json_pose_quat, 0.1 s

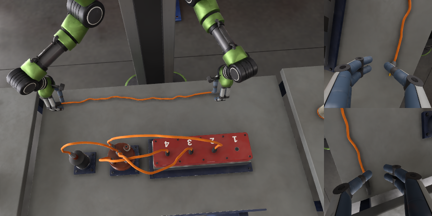R 295 -421 78, 23 13 -96, 97 -11 22, 25, tips 0 -22 145, 12 21 146, -12 21 147. L 297 281 76, 19 -15 -97, -97 -18 -16, 26, tips 0 22 145, 12 -21 147, -12 -21 146. Base. Camera 780 28 1040, -41 0 -91, 6 100 -3
{"right": {"position": [0.295, -0.421, 0.078], "rotation": [0.028, 0.733, 0.667, 0.130], "gripper": 0.025, "thumb": [0.000, -0.022, 0.145], "index": [0.012, 0.021, 0.146], "middle": [-0.012, 0.021, 0.147]}, "left": {"position": [0.297, 0.281, 0.076], "rotation": [0.003, -0.758, 0.640, -0.122], "gripper": 0.026, "thumb": [0.000, 0.022, 0.145], "index": [0.012, -0.021, 0.147], "middle": [-0.012, -0.021, 0.146]}, "base": [0.000, 0.000, 0.000]}

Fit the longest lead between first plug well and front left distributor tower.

{"right": {"position": [0.270, -0.452, 0.060], "rotation": [0.045, 0.698, 0.714, 0.035], "index": [0.012, 0.020, 0.146]}, "left": {"position": [0.266, 0.289, 0.058], "rotation": [0.016, -0.727, 0.685, -0.037], "index": [0.012, -0.020, 0.146]}}
